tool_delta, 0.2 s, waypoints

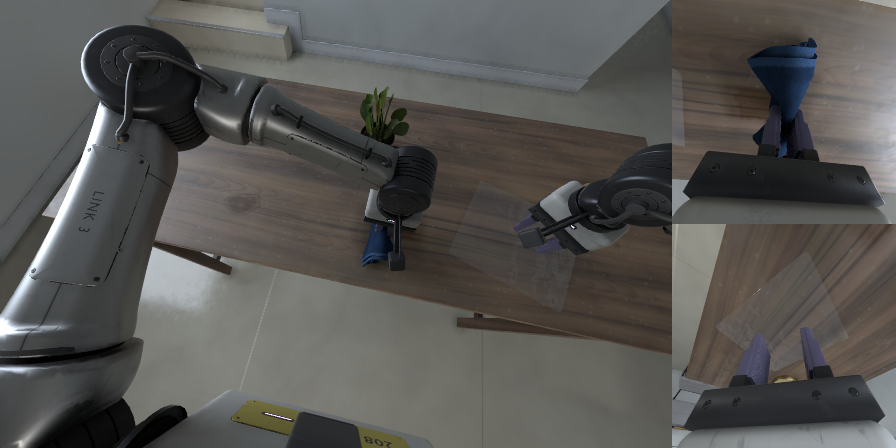R 369 416 143, 0 100 0, -55 0 84, 40. L 104 469 182, 1 100 1, -97 1 25, 12. Base. Camera 572, 0 93 36, 100 0 0

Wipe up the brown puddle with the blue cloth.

R500500500 L507556473499501511495 B500500500
